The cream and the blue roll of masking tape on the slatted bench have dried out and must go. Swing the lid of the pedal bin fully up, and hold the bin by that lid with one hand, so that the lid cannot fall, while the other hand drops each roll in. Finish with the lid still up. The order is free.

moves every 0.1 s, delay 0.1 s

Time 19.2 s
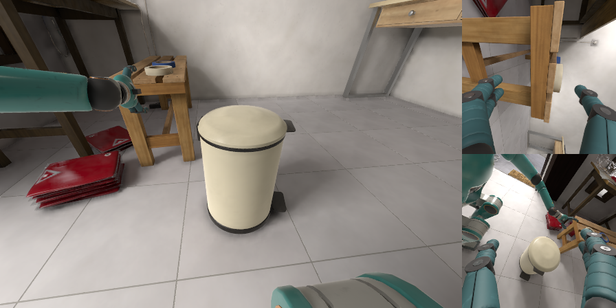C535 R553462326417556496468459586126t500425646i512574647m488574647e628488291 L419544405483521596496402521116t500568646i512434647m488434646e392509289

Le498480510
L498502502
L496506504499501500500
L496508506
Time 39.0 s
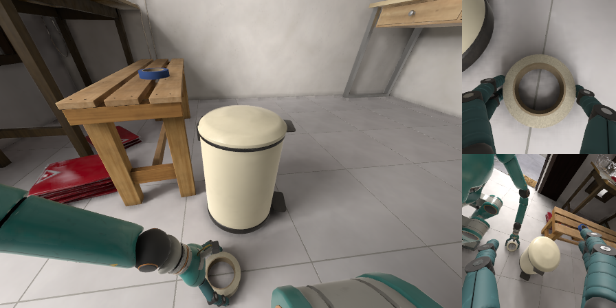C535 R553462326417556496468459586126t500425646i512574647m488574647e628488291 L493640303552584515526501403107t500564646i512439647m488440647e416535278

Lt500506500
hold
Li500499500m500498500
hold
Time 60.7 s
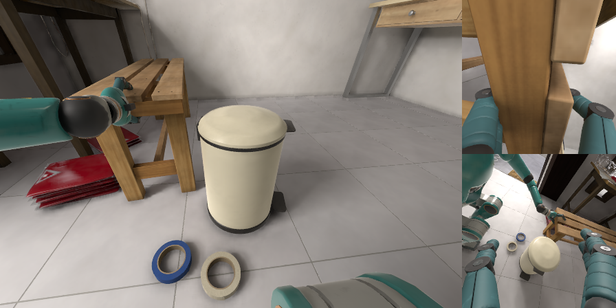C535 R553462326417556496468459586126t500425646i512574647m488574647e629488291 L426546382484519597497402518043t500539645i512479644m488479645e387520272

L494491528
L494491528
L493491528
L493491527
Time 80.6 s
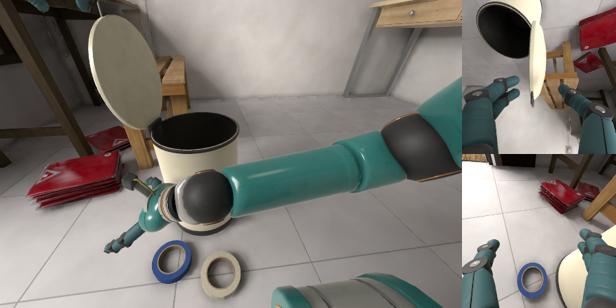C535 R449590310425560527521483596126t500426645i512572647m488572647e566537304 L434493341511579561401507508062t500540646i512461647m488461646e369480273

R511550502490500486500
R513550501490502485500
R513548500490504484500e478497504
R514544499490505484500e475497503
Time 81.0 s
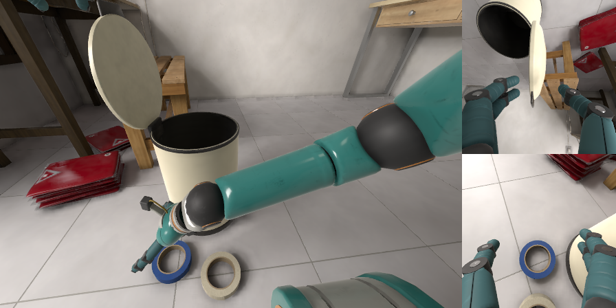C535 R455612310440578518521493598126t500426645i512572647m488572647e558535307 L434493341511579561401507508062t500540646i512461647m488461646e369479273

R512538498491506485500e476499500
R510530498494505488500e480501498
R507520499496503492500e486500498
R504510499498502496500e493500499
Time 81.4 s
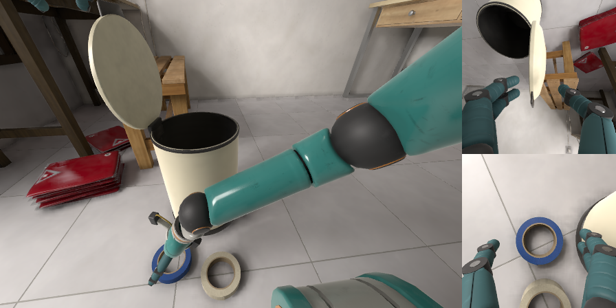C535 R460626309456589513527499596126t500426645i512572647m488572647e549535306 L434493341511579561401507508062t500540646i512461647m488461646e369479273

hold
hold
hold
R499507501 L501504503t500496500i500504500m500504500
R498515501499499500500 L503508506i500503500m500503500
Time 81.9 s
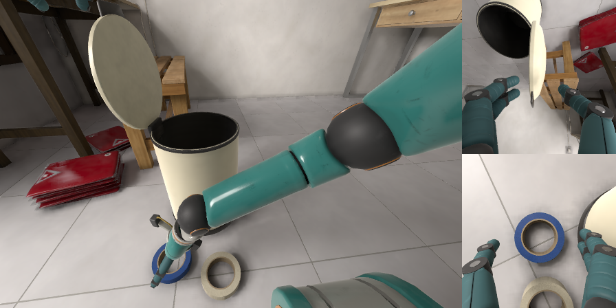C535 R460627309457589513528499596126t500426645i512572647m488572647e549535306 L433493341511579561401507508062t500540646i512461647m488461646e369479273

R496521500 L504513509t500487498i500510499m500510499
R496523501t500505500i500496500m500496500 L505515512501499500500t500497500i500502500m500502500
R496522500500499499500t500513500i500488500m500488500 L505517513t500490498i500509499m500509499
R497517501t500512500i500488500m500488500 L505516512t500497501i500503501m500503501
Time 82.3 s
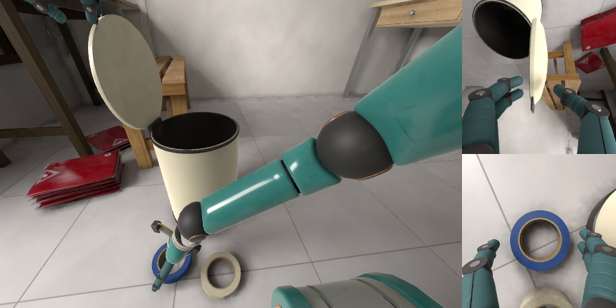C535 R458635310457590512527500596126t500427645i512571647m488571647e543537302 L435498345511578561401507508046t500531645i512467646m488467646e370483275

R498509501t500510500i500490500m500490500 L503514509t500489500i500511500m500511500
Rt500502502i500499501m500498501 L503510507t500491501i500511500m500511501
Rt500511503i500492502m500491502 L502505504t500498500i500503500m500502500
Rt500524503i500483503m500482503 Lt500489497i500509498m500508498
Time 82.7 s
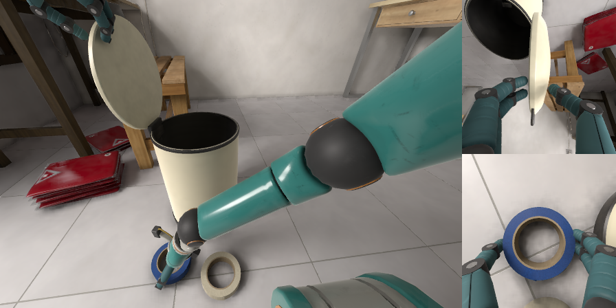C535 R457639310458590512526499597105t500439646i512560647m488560647e539538299 L437504349510578561401507508029t500522645i512476647m488476646e372487277

Rt500527501i500480502m500479502 Lt500498500i500501500m500502500
Rt500529499i500477500m500476500 L500500500t500491497i500507498m500508498
Rt500530498i500477500 Lt500486494i500513496m500513496
Rm500476500 Lt500477488i500521492m500520492
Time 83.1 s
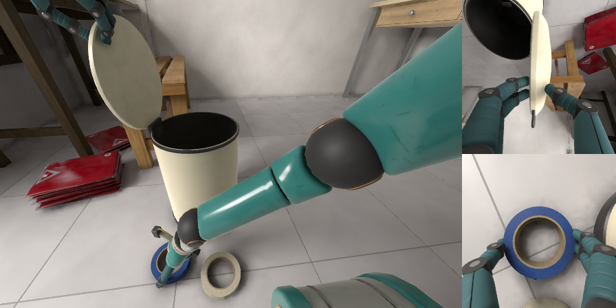C535 R457639310458590512526500597100t500441647i512558648m488558648e539538299 L437504349510578561401507508019t500516644i512480646m488480646e373487277

Lm500520492
Lt500479490i500521492m500521492
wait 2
R500491500
R500479499e513494514
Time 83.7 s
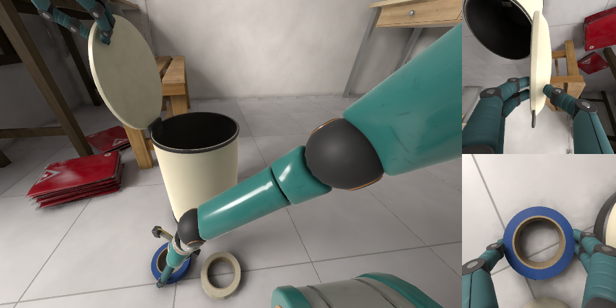C535 R458638310458590512526499597100t500441646i512557648m488558647e540538300 L437504349510578562401507508016t500514643i512481646m488481646e373487277

R499466499500502500500e518491519
R498457497500504500500e520491518
R498450495500506501500e520492515
R498447493500507501500e517492513
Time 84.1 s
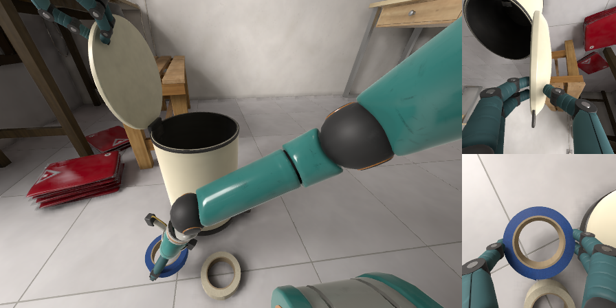C535 R457620308458590514531499595100t500441646i512557648m488558647e548534307 L437504349510578562401507508016t500514643i512481646m488481646e373487277

R498446493501507500500e512492511
R499445493501506500500e508491511
R500446494501506501500e506490511
R500446496501506501500e503490511
